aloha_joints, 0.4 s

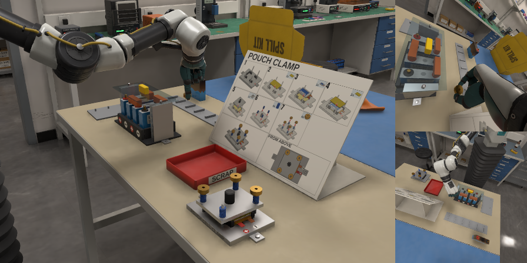R joints 35 47 63 66 -79 -48, 514 -535 141, 0 1 -100, 88 48 1, 12, tips 15 27 124, 16 63 125, 7 45 63, -10 42 56, -22 41 51. Torso joints 415. Base. Camera -525 -1067 514, 83 40 -40, 43 -90 -1
[0.603, 0.812, 1.097, 1.151, -1.372, -0.837, 0.13, 0.015, 0.027, 0.124, 0.016, 0.063, 0.125, 0.007, 0.045, 0.063, -0.010, 0.042, 0.056, -0.022, 0.041, 0.051, 0.415, 0.000, 0.000, 0.000]

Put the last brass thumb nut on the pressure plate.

[0.300, 1.028, 1.248, 1.393, -1.198, -0.757, 0.00, 0.015, 0.034, 0.122, 0.016, 0.056, 0.123, 0.007, 0.045, 0.063, -0.010, 0.043, 0.056, -0.021, 0.041, 0.051, 0.415, 0.000, 0.000, 0.000]
